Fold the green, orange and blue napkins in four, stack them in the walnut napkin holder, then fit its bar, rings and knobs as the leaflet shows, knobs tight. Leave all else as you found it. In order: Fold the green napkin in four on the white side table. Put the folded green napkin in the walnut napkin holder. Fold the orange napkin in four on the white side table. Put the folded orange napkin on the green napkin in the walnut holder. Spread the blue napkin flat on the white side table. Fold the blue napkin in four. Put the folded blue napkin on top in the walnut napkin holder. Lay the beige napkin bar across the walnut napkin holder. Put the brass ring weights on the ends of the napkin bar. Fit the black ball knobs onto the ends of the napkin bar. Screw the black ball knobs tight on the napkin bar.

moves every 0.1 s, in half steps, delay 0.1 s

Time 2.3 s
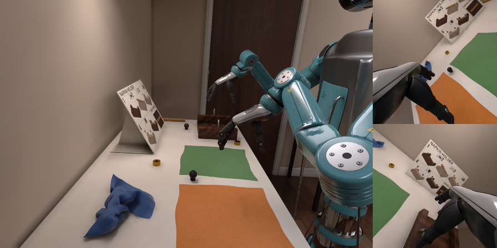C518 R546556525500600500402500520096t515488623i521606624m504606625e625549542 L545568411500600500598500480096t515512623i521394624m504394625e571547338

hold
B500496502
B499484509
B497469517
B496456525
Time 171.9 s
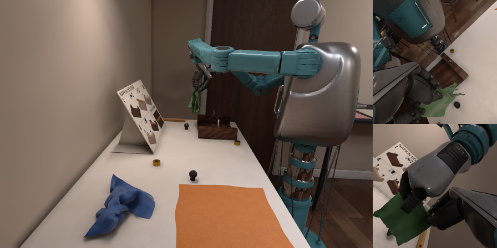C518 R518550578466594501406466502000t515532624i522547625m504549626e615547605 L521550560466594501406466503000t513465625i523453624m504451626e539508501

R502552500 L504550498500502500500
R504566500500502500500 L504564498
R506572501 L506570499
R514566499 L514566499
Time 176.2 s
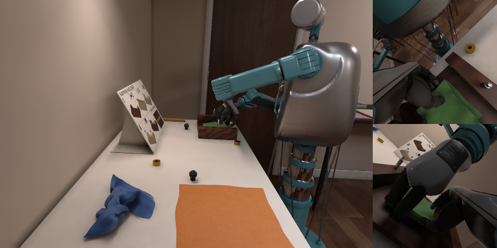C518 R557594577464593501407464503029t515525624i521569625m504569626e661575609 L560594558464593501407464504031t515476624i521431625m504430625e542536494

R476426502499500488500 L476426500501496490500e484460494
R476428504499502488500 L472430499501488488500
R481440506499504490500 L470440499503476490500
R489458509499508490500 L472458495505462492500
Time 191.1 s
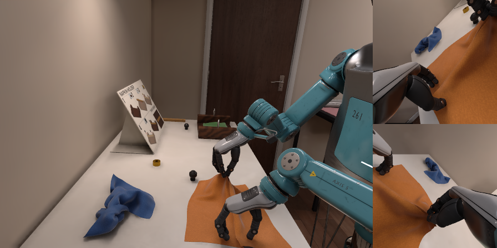C518 R535592416500600500400500494000t516537625i523549625m504548625e601570471 L537606366500600500600500492039t514481624i521427625m504427625e592552297

Lt501495500i500504500m500504500
Lt501495500m500504500
Lt501495500i500504500m500504500
Lt501494500i500504501m500504501
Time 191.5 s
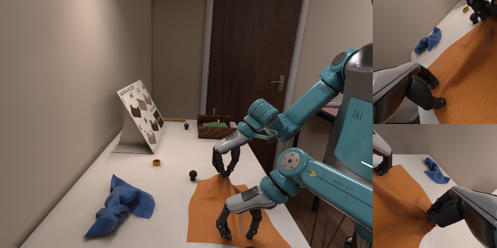C518 R535592416500600500400500494000t516537625i523549625m504548625e601570471 L537606366500600500600500492034t514480625i521430625m504431625e592552297

Lm500504501
Lt501494500i500505500m500504500
Lt500494500i500506500m500505500
Lt500494500i500506500m500505500
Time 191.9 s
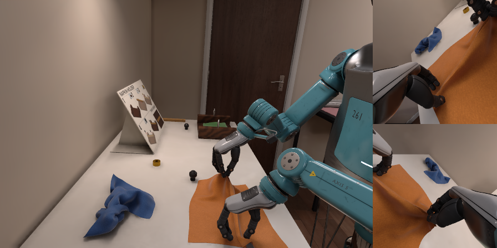C518 R535592416500600500400500494000t516537625i523549625m504548625e601570471 L536606366500600500600500492025t515476625i521435626m504436625e592552297

Lt500494500i500506500m500505500
Lt500493500i500506500m500505500
Lt501493500i500506500m500505500
Lt501492499i500506500m500505500
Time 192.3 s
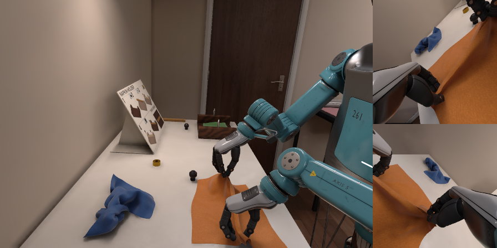C518 R535592416500600500400500494000t516537625i523549625m504548625e601570471 L537606366500600500600500492015t514472625i521442626m504442625e592552297

Lt501491499i500507500m500505500
Lt501491499i500507499m500505500
Li500507499m500505500
Lt500494500m500505500
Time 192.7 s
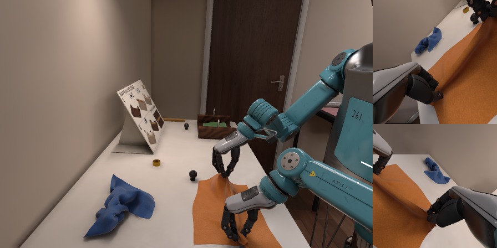C518 R535592416500600500400500494000t516537625i523549625m504548625e601570471 L537606366500600500600500492001t515465625i521449626m504448625e592552297

Lt500497499m500501500
Lt501491497i499507497m500502498
Lt501483494i498512495m500505497
Lt502479493i498514494m500507497
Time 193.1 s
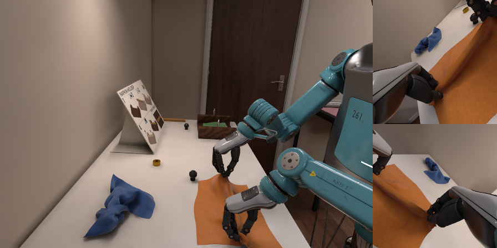C518 R535592416500600500400500494000t516537625i523549625m504548625e601570471 L537606366500600500600500492000t515464625i522450625m504449625e592552297

hold
hold
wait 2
L499504494
L497492492
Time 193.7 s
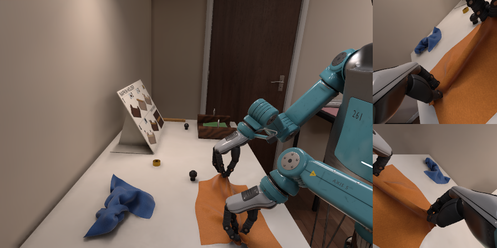C518 R535592416500600500400500494000t516537625i523549625m504548625e601570471 L537606366500600500600500492000t515463625i525452625m504450625e592552297

L495474487
L493458487
L491450485
L491450485
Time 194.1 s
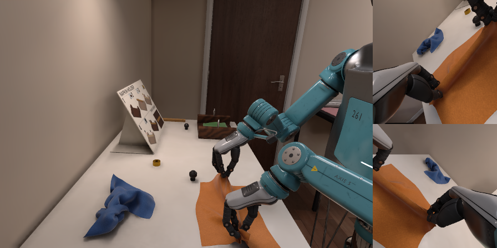C518 R535592416500600500400500494000t516537625i523549625m504548625e601571471 L536601364500600500600500492000t515463625i525452625m504450626e591550295

L493462487e491476487
L495474489
L497486492
hold
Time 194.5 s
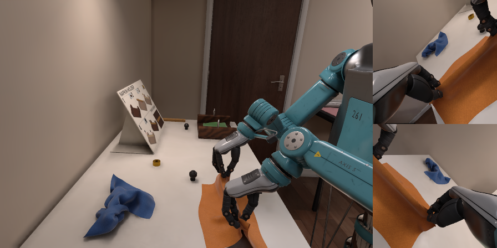C518 R535592415500600500400500494000t516538624i523549625m504548625e601571471 L535593362500600500600500492000t515463625i525451625m504450626e589545293

hold
hold
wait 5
R499488506 L498488496
R499472506 L498472496
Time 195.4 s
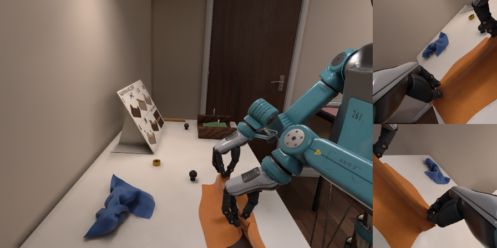C518 R535592415500600500400500494000t516538624i523549625m504548625e601571471 L534592362500600500600500492000t515463625i525451625m504450626e589545293

R500450504 L498448496
R500432504 L498430496
R500422504 L498420496
R500424504 L500422496
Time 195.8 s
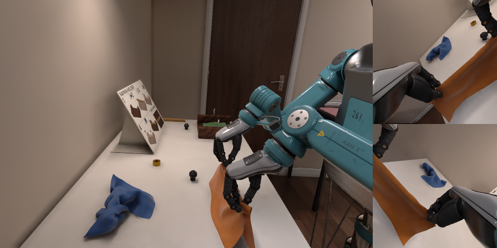C518 R535580415500600500400500494000t516538624i523549625m504548625e597568470 L534580362500600500600500492000t515463625i525451625m504450626e587542293

R498440504 L500438496e486468497
R500460504 L498458496
R500480504 L498478496
R500494504
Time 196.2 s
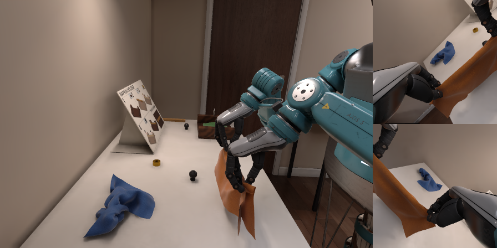C518 R535569415500600500400500494000t516538624i523549625m504548625e591564467 L534569362500600500600500492000t515463625i525451625m504450626e584536293

hold
hold
hold
hold
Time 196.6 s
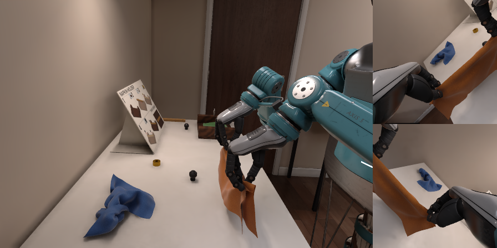C518 R535568415500600500400500494000t516538624i523549625m504548625e591563467 L534569362500600500600500492000t515463625i525451625m504450626e584535293

R510502505 L510500497
R522502504 L522500496
R542504504 L541502496
R558506506 L555504495500502500500
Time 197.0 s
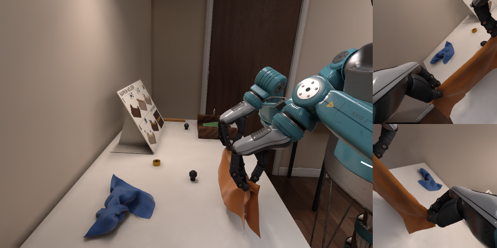C518 R538569415500600500400500494000t516538624i523549625m504548625e592564467 L537569362500600500600500492000t515462625i525451625m504450626e585536292

R570508505500502500500e523518516 L569508495
R574512503e504494545 L573512495
R560520506502502498500e499486548 L559518496
R535526508502502496500e507496529 L534524497498500496500
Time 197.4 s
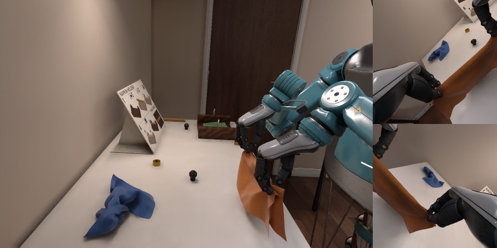C518 R552570415499600499400499495000t516538624i523549625m504548625e595566471 L551571362500600501600500491000t515462625i525451625m504450626e588538289

R504530504501500492500 L500528496499500494500
R471530505501500490500 L472530495499500492500
R445528505501500490500 L446526497499500490500
R431526505501500490500 L430524497499500490500e485492513
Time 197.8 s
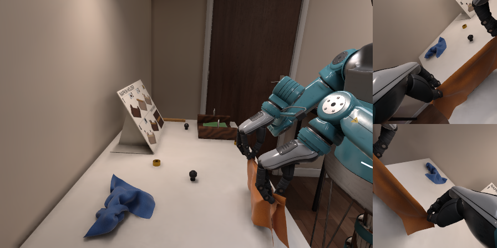C518 R551576415504600500400504495000t516538624i524549625m504548625e596566475 L550577362504600500600496491000t515462625i526451625m504450626e590540289

R425530505501500490500 L424528497499500490500e480492516
R427536505499500488500 L426534497499500490500
R431544505499500488500 L430542495501500490500
R435550506501500490500 L436550496501500488500
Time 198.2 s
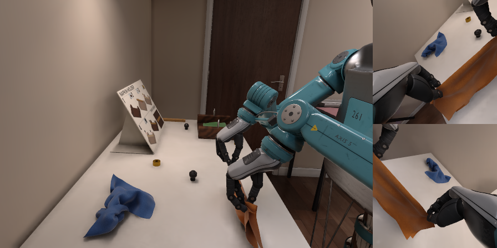C518 R537583415513599499401513495000t516538624i524549625m504548625e592563473 L535583363513599499599487491000t515462625i526451625m504450626e585540294

R443558504501500490500i496489495 L444558497499500488500
R453564505501502488500 L452562497499500490500
R463562506499502490500 L462560496501500490500
R473554505501500492500 L472554495501500492500
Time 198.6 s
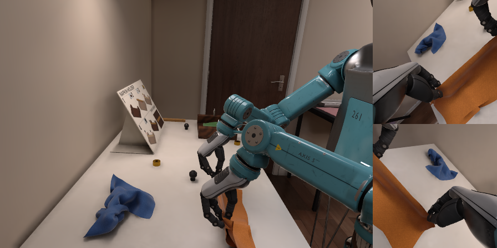C518 R526595416522598499403522495000t515538624i521550625m504548625e589562468 L525595363522598499597479491000t515462625i526451625m504450626e582542301

R483542504501500494500 L482540494499500494500
R489528505500500496500 L490526495
R495516506 L494514495
L497506494500500500500
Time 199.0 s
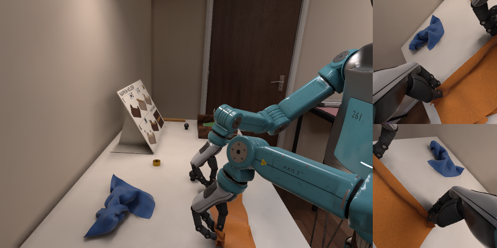C518 R523603416526597499404526495000t515538624i520550626m504548625e588561465 L522603363526597499596474491000t515462625i526451625m504450626e581545306

L499502494
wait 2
R499502506t501508496i500497498m500503499 Lt501490496i495504498m501498499
Rt500491500i501513501m500516501 Lt500508499i497488501m500488500
Rt500480500i501525500m500527501 Lt500520500i497475501m500478500
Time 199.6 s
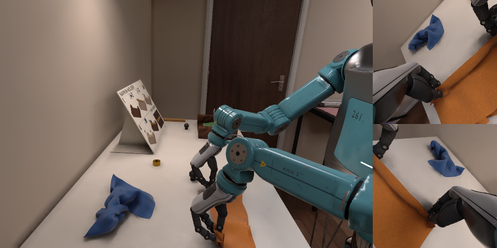C518 R523603416526597499403526495000t516538624i520551626m504548625e588561465 L521603363526597499596474491000t515462625i525450625m504449626e581545306

Rt499476501i500524500m500522501 Lt500524500i500474499m500480500
Rt499483500i500517499m500515500 Lt500517500i498480499m500485499
Rt500493500m500508500 Li499492499m500491500
Lm500495500
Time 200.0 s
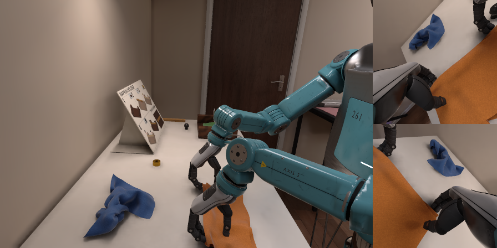C518 R522603416526597499404526495041t515518624i521575626m504573626e588561466 L521603362526597499596474491041t515482624i522425625m504428625e581545305

Rm500502500
hold
L500498500
hold
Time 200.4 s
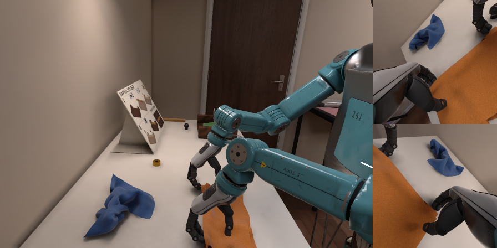C518 R523603416526597499404526495046t515516624i521578625m504577626e588561466 L521603362526597499596474491046t515484624i521423625m504423625e581545305

R500498500 L500498500
R500496500 L500496500
R500494500 L500494500
R500488500 L500488500
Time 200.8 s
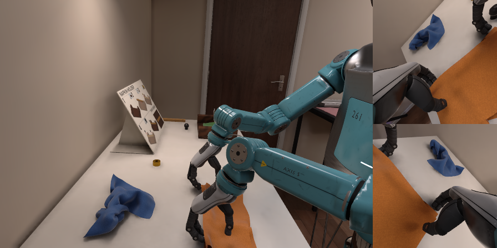C518 R523603416526597499404526495046t515516624i521578625m504577626e588561466 L521603362526597499596474491046t515484624i521423625m504423625e581545305

R500478498500498500500 L502480502500502500500
R497472492498488502500 L507472507502510500500
R495470485498478504500 L515468514504522502500
R494472477495466506500 L526472523504536504500e504486480
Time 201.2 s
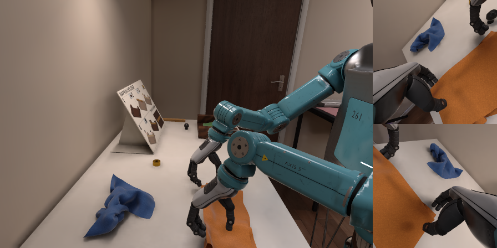C518 R522598415525597500404525489046t515516624i521578625m504577626e586560466 L522598363525597499596475485046t515484624i521423625m504423625e581543303

R493478469493452505500 L535478532505546507500e506488478
R490484463493442507500 L540484538507556507500
R490488459491438509500 L542488540509562509500
R492490459491436509500 L542492540509564509500
